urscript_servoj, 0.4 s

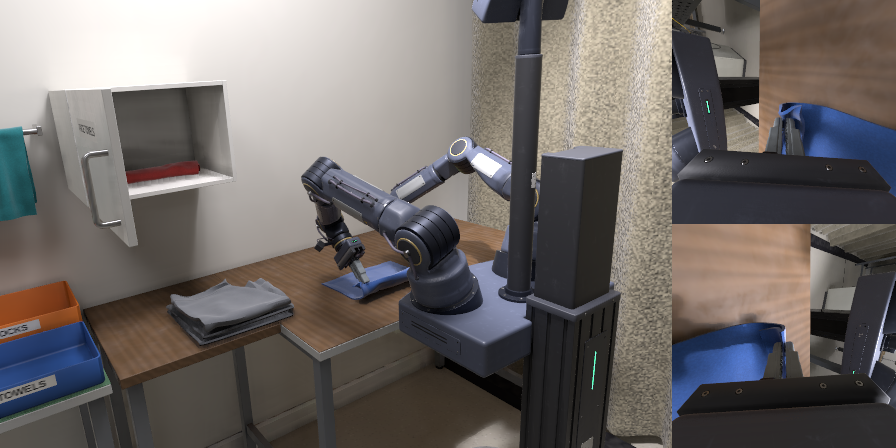R joints 6 72 21 65 -27 96 -63, 439 -125 64, -71 -2 -70, -70 -2 71, 5. L joints 4 71 17 67 -22 94 -61, 432 110 65, -72 -2 -70, 70 2 -72, 5. Torso joints 539. Base. Camera -726 942 665, 81 -52 -28, -55 -83 -6
servoj([0.0995, 1.2633, 0.3583, 1.1347, -0.4774, 1.6820, -1.1015]) # right
rq_move(244) # right
servoj([0.0650, 1.2459, 0.3035, 1.1650, -0.3828, 1.6324, -1.0731]) # left
rq_move(244) # left
set_torso([0.539])
set_base([0.000, 0.000, 0.0000])

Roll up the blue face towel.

servoj([0.1129, 1.0799, 0.3517, 1.4784, -0.5633, 1.3162, -1.0108]) # right
rq_move(241) # right
servoj([0.0642, 1.0640, 0.3019, 1.5089, -0.4784, 1.2563, -0.9718]) # left
rq_move(241) # left
set_base([0.000, 0.000, 0.0005])
